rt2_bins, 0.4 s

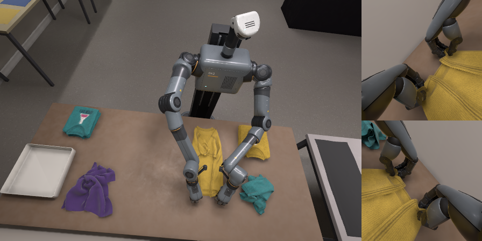R 715 -80 16, -3 -1 -100, 92 39 -4, 0, tips 18 43 120, 25 59 123, 6 60 123, -14 59 121. L 711 61 16, -5 0 -100, -93 37 5, 1, tips 18 -43 119, 25 -59 123, 6 -61 123, -14 -60 121. Base. Camera 846 -233 1085, -50 2 -87, -8 99 7

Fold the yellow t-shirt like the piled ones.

0 125 127 128 128 130 128 255 128 133 127 128 125 127 128 126 127 128 127 128 125 129 128 128 128 128 255 128 125 127 128 130 127 128 130 128 128 130 128 128 128 128
